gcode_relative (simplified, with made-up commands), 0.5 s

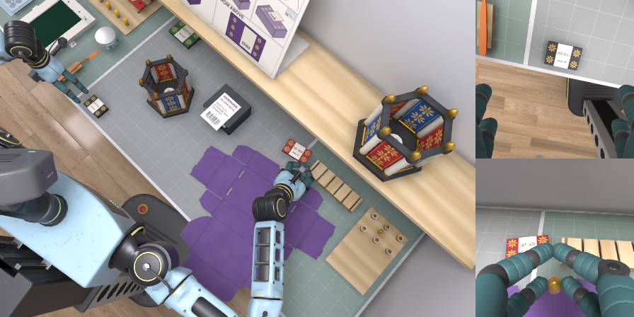R 489 -413 134, 76 -10 -65, -13 -99 0, 0, tips 19 -8 131, 19 5 131, -19 14 131, -19 -14 131. L 326 322 190, 0 0 -100, 0 -100 0, 112, tips 19 66 131, 19 -66 131, -19 -66 131, -19 66 131. Base. Camera 173 -390 1154, 24 15 -96, 54 -84 0

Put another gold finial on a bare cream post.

T1 G91 G1 X20.5 Y113.2 Z22.4 A0.0 B-0.1 C2.8 S0.0
